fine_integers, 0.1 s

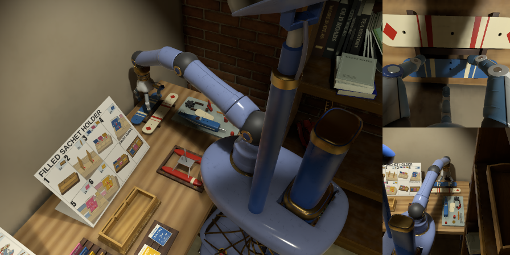R 687 -42 57, -2 0 -100, 22 98 -1, 92, tips 0 -54 147, 47 27 146, -47 27 146. Base. Camera -250 615 1075, 48 -48 -74, -74 -67 -5
68722,-4171,5650,-3455,-31077,80,9194,0,-5418,14709,4664,2695,14640,-4666,2690,14641,0,0,0

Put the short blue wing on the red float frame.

68754,-4140,5434,-3471,-31167,75,9275,0,-5397,14710,4728,2744,14634,-4727,2740,14636,-5,-1,0
